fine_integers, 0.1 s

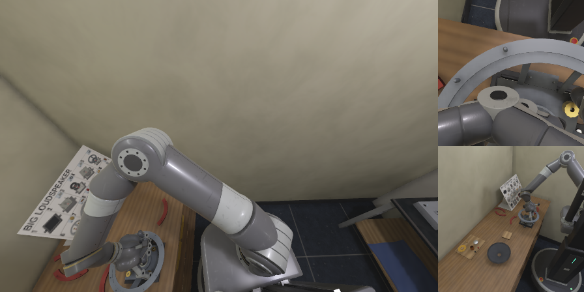R 156 412 72, 5 -39 -92, -100 0 -5, 31, tips 0 30 122, 30 -53 61, 0 84 178, -30 -55 58. Base. Camera 16 142 865, 64 -13 -75, -20 -98 0
15591,41188,7173,20139,-20271,4657,3136,0,2973,12177,3034,-5328,6050,0,8439,17849,-3034,-5450,5800,0,0,0

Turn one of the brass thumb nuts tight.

15641,42421,7057,20138,-20262,4669,3552,0,3030,12425,3034,-5217,6029,0,8839,17749,-3034,-5370,5754,7,2,0
